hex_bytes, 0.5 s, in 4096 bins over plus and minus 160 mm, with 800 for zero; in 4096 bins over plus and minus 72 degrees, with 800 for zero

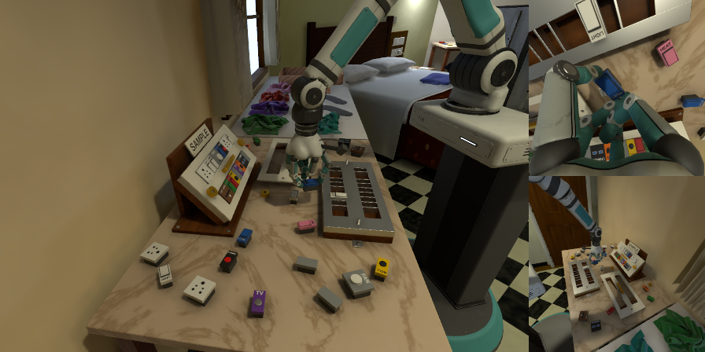R 96 420 674, -1 100 0, -99 -1 -13, 36, tips 0 -47 147, -20 7 91, 9 13 148, -9 13 147, 14 4 117. Base. Camera 1294, -2 51 86, 100 5 0

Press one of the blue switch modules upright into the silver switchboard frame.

5C437980C8008029AEDE0800800800800800800800800800800800800800800800800800800
